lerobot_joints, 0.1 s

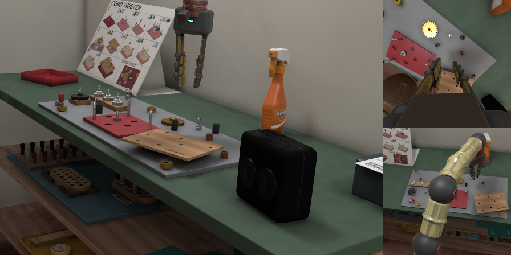R joints 5 31 10 69 0 71 -52, 727 -56 168, -2 0 -100, 73 -68 -1, 31. Torso joints 294. Base. Camera 68 -1362 435, 44 86 -26, 89 -44 7
{"j1.pos": 4.7, "j2.pos": 30.9, "j3.pos": 10.4, "j4.pos": 68.6, "j5.pos": 0.1, "j6.pos": 70.8, "j7.pos": -51.6, "grip.pos": 24, "t1.pos": 294.0, "forward.pos": 0.0, "left.pos": 0.0, "turn_left.pos": 0.0}

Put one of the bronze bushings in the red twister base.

{"j1.pos": 6.7, "j2.pos": 37.1, "j3.pos": 9.3, "j4.pos": 62.7, "j5.pos": 0.1, "j6.pos": 71.2, "j7.pos": -59.6, "grip.pos": 24, "t1.pos": 294.0, "forward.pos": -0.2, "left.pos": 0.2, "turn_left.pos": 0.0}
